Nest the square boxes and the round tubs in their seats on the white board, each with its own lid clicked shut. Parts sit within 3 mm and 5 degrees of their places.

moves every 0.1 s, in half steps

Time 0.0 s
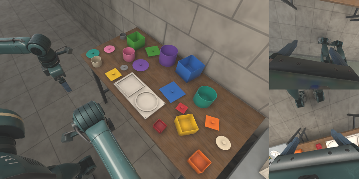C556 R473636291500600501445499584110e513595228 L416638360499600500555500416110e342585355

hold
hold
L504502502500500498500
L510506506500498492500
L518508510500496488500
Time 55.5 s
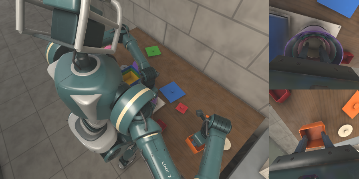C556 R573677302501600500591499542049e533620236 L517688367500600500562500421035e482622432

R471474605500532500500 L500484500
R469476605500532500500 L500470500
R463478605502534500500 L500444500
R461476603502534500500 L500418502
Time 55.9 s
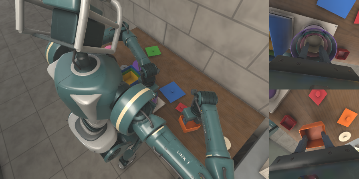C556 R566671325501600500598499520049e554617248 L517679367500600500562500421035e482618433

R457476599502532500500 L494404510500498500500
R453476597502532500500 L487406522500496500481
R447476595500532500500 L477420543500494500500
R441476594500534500500e565464620 L468438563500490500500
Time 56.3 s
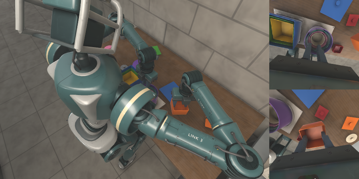C556 R556666346501600500600499497049e572612269 L514661373501600500565500424016e478608437

R437476592500534500500e553460624 L460462581500488500500
R436476588502532500500e537464627 L453480591500486502500
R432476586502532502500e525468625 L449494597500484502500
R428476582502532502500e508464630 L449502597500484500500
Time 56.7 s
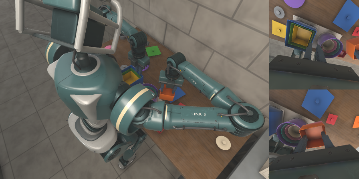C556 R542661364500600501596500474049e581604297 L504657393501600500573499431016e461606451

R424476580500532500500 L451506597500484500500
R422476576500532500500 L451506597500484502500
R418476572502534500500 L451504599502486502500
R414476568502534500500 L449504597502486500500e391506525
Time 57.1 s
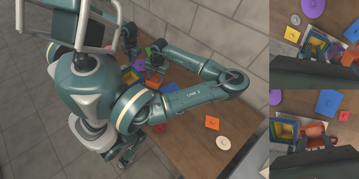C556 R524656380500600501587500451049e578597324 L494658414500600500580500439016e439609461

R410476564500532500500 L449506597500484500500e394504515
R408478561500532500500 L449506597500484500500
R406486559502532502500 L451504599500484500500
R406498555502532502500 L451504597502484502500
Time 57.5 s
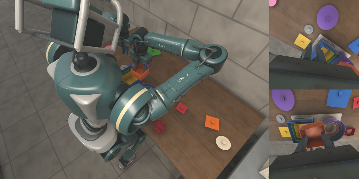C556 R505652393500600501574501432049e568591347 L483659434501600500586499449016e416610463

R417520546500528500500 L451504597502484502500
R431540534500522500500 L451504595500486500500
R453560521502514502500e463518545 L453504593500486500500
R474566513502508502500 L458504585500486500500
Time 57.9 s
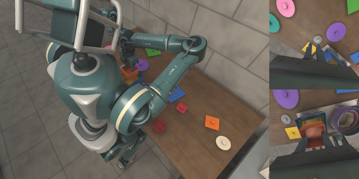C556 R492662400500600501563501423049e556592361 L474660454500600500591500459016e400612460

R492554506 L468504563502490500500
R498534500 L481502539502494500500
R500520498 L492500518
R500510500 L498500506
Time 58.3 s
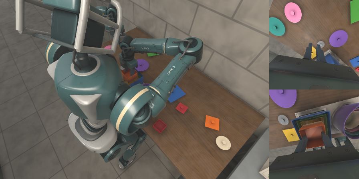C556 R491669400499600501563501422049e555596364 L470661462500600500593500463016e395613459

R502504500
hold
hold
R500500500
R500502500
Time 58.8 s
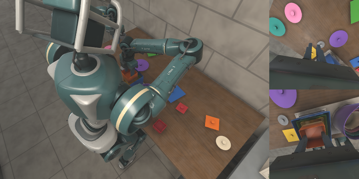C556 R491669400499600501563501422049e555596364 L470661462500600500593500463016e395613459

R502516502
R502532502
R502556500
R500572500
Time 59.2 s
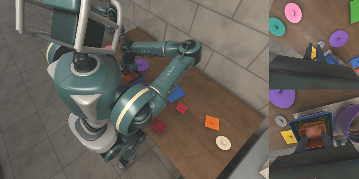C556 R492676400499600501563501422049e555600365 L470661462500600500593500462016e395613459

R500564500500502500500
R500546500
R500526500
R500512500
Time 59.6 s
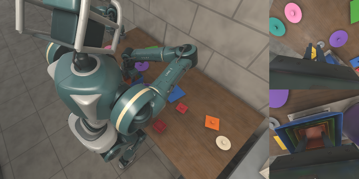C556 R492687401499600501562501422049e554606367 L470661462500600500593500462016e395613459

R500504500
hold
hold
R500502500
R498504500
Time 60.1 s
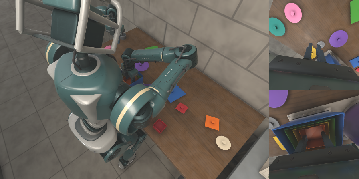C556 R492687401499600501562501422049e554606367 L470661462500600500593500462016e395613459

R498506500
R500504500500500500490
R502500500500500500490
R500500500500500500490
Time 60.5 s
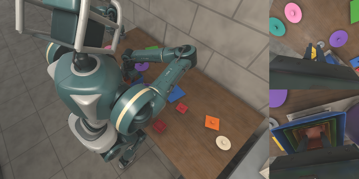C556 R491688401499600501562501422039e554607367 L470661462500600500593500462016e395613459

R500498500
R500496500
R500488500
R500476500
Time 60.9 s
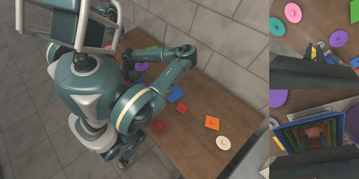C556 R491687400499600501562501422036e554606367 L470661462500600500593500462016e395613459

R500456500
R500440500
R500430500
R500434500
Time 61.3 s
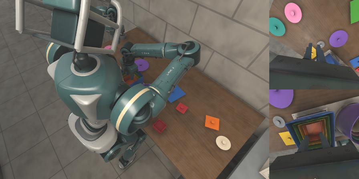C556 R491675400499600501562501422036e555600365 L470661462500600500593500462016e395613459

R500450500
R500470500
R500486500
hold
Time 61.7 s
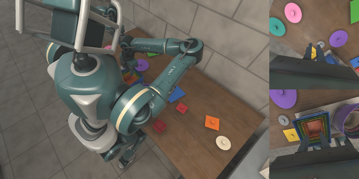C556 R491668400499600501562501422036e556596363 L470661462500600500593500462016e395613459

hold
R500500500
B500499499
B497496494
B492490485
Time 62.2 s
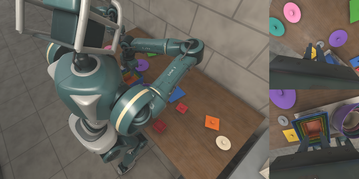C556 R492668399499600501561501421036e556596362 L472661461500600500592500461016e396613458

B485483474
B480476463
B476471456
B473468451
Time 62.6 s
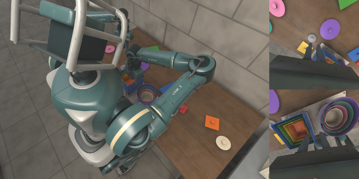C556 R501668381499600501552501415036e559596340 L487661444500600500587500451016e410613452

R500500500 B472468450
B473469451
B475471455
B479475461
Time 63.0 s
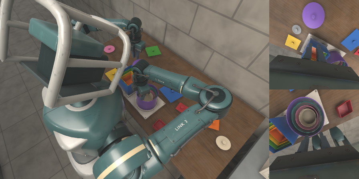C556 R508668356499600501540501408036e560596307 L503661421500600500580500440016e428613439

B483480469
B489487480
B496494491
hold
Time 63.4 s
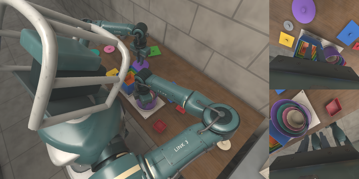C556 R509668347500600501535501406036e559596292 L508660412500600500576500436016e436613433

hold
hold
hold
hold
hold
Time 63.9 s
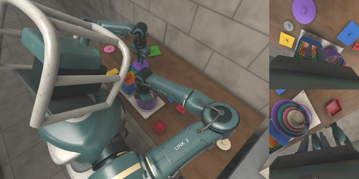C556 R509668348500600501535501406036e559596293 L508661413500600500577500436016e436613433

R512498492 L504502486
R529498481 L511504466
R553496465 L520508435500502500500
R573494452 L526510411500504500500
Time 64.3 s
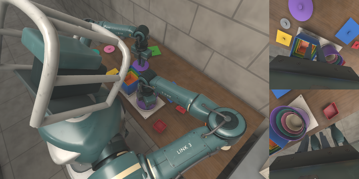C556 R515667344500600501535501406036e562596286 L510662406500600500576500435016e440613433

R586492444 L531512397500504500500
R592494441 L533514391500504500500
R592494441498500500500 L533516389e595500481
R592492441 L533514389498504500500e599500473
